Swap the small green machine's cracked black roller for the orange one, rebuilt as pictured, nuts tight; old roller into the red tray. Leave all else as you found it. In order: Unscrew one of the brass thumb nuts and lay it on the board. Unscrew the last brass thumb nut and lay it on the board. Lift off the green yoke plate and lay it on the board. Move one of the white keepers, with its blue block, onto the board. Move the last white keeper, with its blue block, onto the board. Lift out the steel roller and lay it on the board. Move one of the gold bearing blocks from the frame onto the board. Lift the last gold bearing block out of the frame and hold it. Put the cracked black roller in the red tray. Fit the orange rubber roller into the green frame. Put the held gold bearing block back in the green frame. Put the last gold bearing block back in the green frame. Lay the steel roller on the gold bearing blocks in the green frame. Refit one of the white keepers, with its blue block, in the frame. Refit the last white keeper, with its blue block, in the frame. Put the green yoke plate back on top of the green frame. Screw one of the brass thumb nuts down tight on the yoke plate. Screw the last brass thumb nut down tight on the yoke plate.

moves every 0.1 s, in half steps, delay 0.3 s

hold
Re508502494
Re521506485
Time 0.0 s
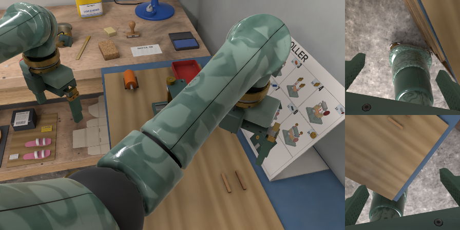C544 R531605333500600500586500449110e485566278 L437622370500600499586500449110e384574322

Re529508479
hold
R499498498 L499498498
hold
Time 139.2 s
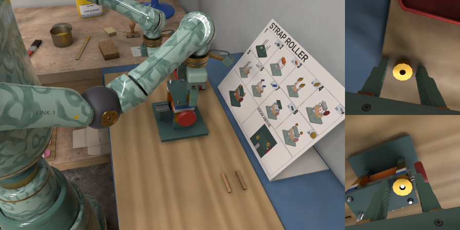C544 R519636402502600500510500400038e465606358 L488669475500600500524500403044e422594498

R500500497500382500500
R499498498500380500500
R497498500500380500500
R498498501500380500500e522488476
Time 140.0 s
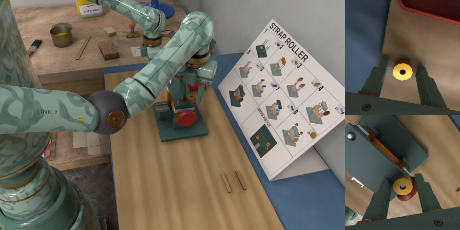C544 R519636402501600500598499478038e471603351 L487669475500600500524500403044e422594498

R498500501500378500500
R498500501500380500500e500500500
R500500497500380500500e498502501
R499500498500380500500e498502501
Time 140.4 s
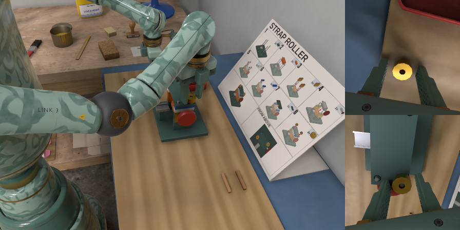C544 R519636402500600500578500563038e472602349 L487669475500600500524500403044e422594498

R499498498499380498500e500500500
R497498500500378500500e500500500
R500500500500378500500e500500500
R500500500500380500500e499502498
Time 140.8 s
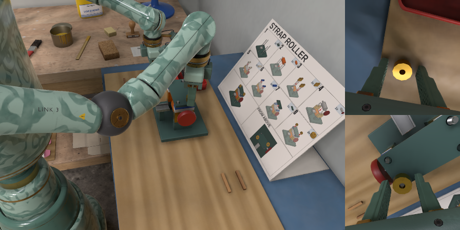C544 R519636402500600499500501600038e473602349 L488669475500600500524500403044e422594498

R499500498500380500500e499502498
R499498498500380500500e499502498
R500498500500378500500e498502501
R500500500500388500478e498502501
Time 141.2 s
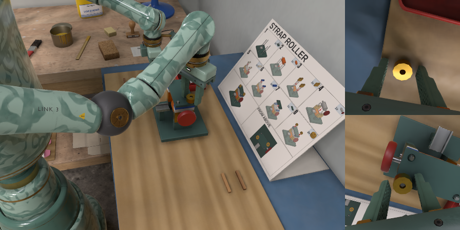C544 R519636402501600499422501562038e473602349 L487669475500600500524500403044e422594498

R500500500500428500500
hold
hold
R502498499500508500500
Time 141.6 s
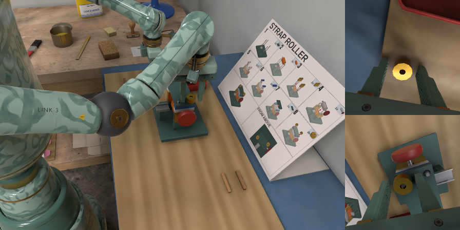C544 R519636402501600499402501480029e472602349 L487669475500600500524500403044e422594498

R502498499500550500500
R502498499500596500500
R502498499500618500500
R502498499502622499500
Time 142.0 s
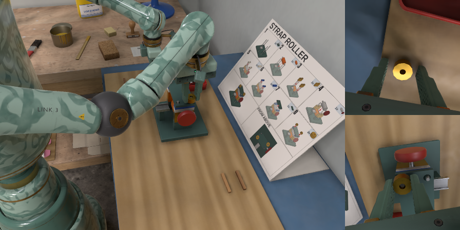C544 R519636402501600499405501470025e472602349 L487669475500600500524500403044e422594498

R500498500502624499500
R500498500500624500500e487504517
R500498500500624500500e495500506
R500498500500622500500e500500500
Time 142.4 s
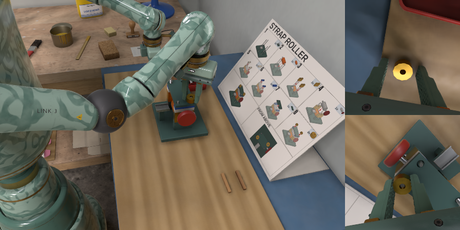C544 R519636402501600499411501545025e469604353 L487669475500600500524500403044e422594498

R500498500500620500500e500500500
R500498500500622500500e500500500
R500498500500622500500e498500501
R500498500500620500500e500498500
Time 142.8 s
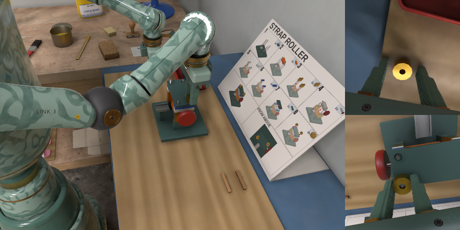C544 R519636402500600499481501598025e467605356 L487669475500600500524500403044e422594498

R500498500500620500500e500500497
R500498500500622500500e500500500
R500498500500622500500e500500500
R500498500500620500500e500500500
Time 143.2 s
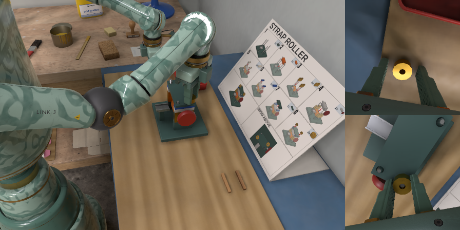C544 R519637402500600500565500576025e467605356 L487669475500600500524500403044e422594498

R500498500500620500500e498500501
R500498500500622500500e498500501
R500498500500622500500e500500500
R503498500500622500500e500500500
